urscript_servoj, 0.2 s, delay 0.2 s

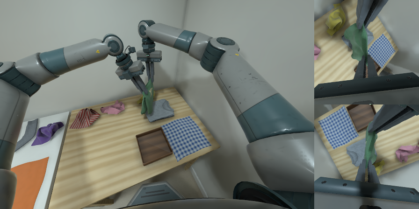R joints 97 9 -88 60 100 -101 -108, 700 -34 286, -13 -1 -99, 33 94 -6, 8. L joints 92 29 -81 101 -78 78 53, 591 10 286, -3 -39 -92, -32 -87 38, 7. Torso joints 736. Base. Camera 137 -8 661, 68 -8 -73, -11 -99 0
servoj([1.6971, 0.1560, -1.5342, 1.0534, 1.7446, -1.7689, -1.8877]) # right
rq_move(239) # right
servoj([1.6066, 0.5012, -1.4169, 1.7612, -1.3651, 1.3567, 0.9262]) # left
rq_move(241) # left
set_torso([0.736])
set_base([0.000, 0.000, 0.0000])

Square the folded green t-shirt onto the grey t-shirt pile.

servoj([1.7133, 0.1762, -1.5843, 0.9776, 1.7046, -1.7908, -2.2203]) # right
rq_move(243) # right
servoj([1.5967, 0.3832, -1.4304, 1.7135, -1.4730, 1.2350, 1.2205]) # left
rq_move(246) # left
set_base([0.000, 0.000, -0.0003])
